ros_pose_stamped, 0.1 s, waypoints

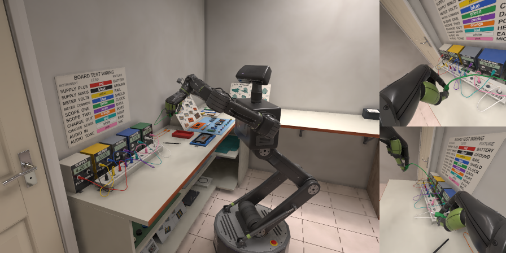R 476 -252 247, 13 48 -87, 91 29 29, 1, tips 15 36 124, 16 58 125, 6 45 62, -10 43 56, -22 42 50. L 525 -6 303, 20 -12 -97, -86 -50 -12, 1, tips 15 -35 124, 17 -57 126, 7 -45 63, -10 -43 56, -22 -42 51. Base. Camera 584 1303 665, -12 -94 -32, -99 14 -2
right_pose: {position: {x: 0.4762, y: -0.2524, z: 0.2466}, orientation: {x: -0.545, y: -0.799, z: -0.240, w: 0.084}}
right_gripper: {position: 0.0007}
right_thumb: {thumb_x: 0.0155, thumb_y: 0.0360, thumb_z: 0.1240}
right_index: {index_x: 0.0157, index_y: 0.0583, index_z: 0.1254}
right_middle: {middle_x: 0.0065, middle_y: 0.0452, middle_z: 0.0624}
right_ring: {ring_x: -0.0104, ring_y: 0.0432, ring_z: 0.0558}
right_little: {little_x: -0.0221, little_y: 0.0419, little_z: 0.0505}
left_pose: {position: {x: 0.5247, y: -0.0061, z: 0.3026}, orientation: {x: -0.858, y: 0.500, z: -0.116, w: 0.000}}
left_gripper: {position: 0.0014}
left_thumb: {thumb_x: 0.0147, thumb_y: -0.0346, thumb_z: 0.1243}
left_index: {index_x: 0.0166, index_y: -0.0568, index_z: 0.1258}
left_middle: {middle_x: 0.0065, middle_y: -0.0451, middle_z: 0.0631}
left_ring: {ring_x: -0.0103, ring_y: -0.0426, ring_z: 0.0559}
left_little: {little_x: -0.0220, little_y: -0.0419, little_z: 0.0512}
base: {forward: 0.0000, left: 0.0000, turn_left: 0.000}

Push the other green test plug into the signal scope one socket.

right_pose: {position: {x: 0.4746, y: -0.2537, z: 0.2470}, orientation: {x: -0.545, y: -0.799, z: -0.240, w: 0.084}}
right_gripper: {position: 0.0000}
right_thumb: {thumb_x: 0.0162, thumb_y: 0.0452, thumb_z: 0.1210}
right_index: {index_x: 0.0167, index_y: 0.0495, index_z: 0.1224}
right_middle: {middle_x: 0.0064, middle_y: 0.0452, middle_z: 0.0623}
right_ring: {ring_x: -0.0105, ring_y: 0.0435, ring_z: 0.0557}
right_little: {little_x: -0.0214, little_y: 0.0419, little_z: 0.0513}
left_pose: {position: {x: 0.5232, y: -0.0075, z: 0.3034}, orientation: {x: -0.858, y: 0.500, z: -0.116, w: 0.000}}
left_gripper: {position: 0.0004}
left_thumb: {thumb_x: 0.0166, thumb_y: -0.0439, thumb_z: 0.1218}
left_index: {index_x: 0.0178, index_y: -0.0476, index_z: 0.1228}
left_middle: {middle_x: 0.0065, middle_y: -0.0450, middle_z: 0.0637}
left_ring: {ring_x: -0.0104, ring_y: -0.0428, ring_z: 0.0555}
left_little: {little_x: -0.0216, little_y: -0.0419, little_z: 0.0513}
base: {forward: 0.0108, left: 0.0163, turn_left: -0.025}
